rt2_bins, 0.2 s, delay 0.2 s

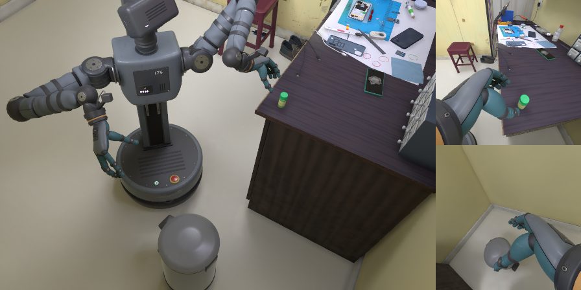R 412 -129 826, 29 65 -70, 83 -53 -15, 96, tips 15 -12 123, 21 106 124, 4 106 125, -13 107 122, -28 104 102. L 225 424 860, 39 51 -77, 79 -61 0, 65, tips 15 -7 125, 21 -87 126, 4 -87 125, -12 -87 122, -28 -89 109. Camera 1088 -80 1774, -56 20 -80, 27 96 5

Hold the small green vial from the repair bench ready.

0 128 128 128 128 128 128 0 128 128 128 128 128 128 128 128 128 128 128 128 128 128 128 135 135 114 128 128 128 83 128 128 128 128 129 128 128 129 128 128 129 128 128 129 128
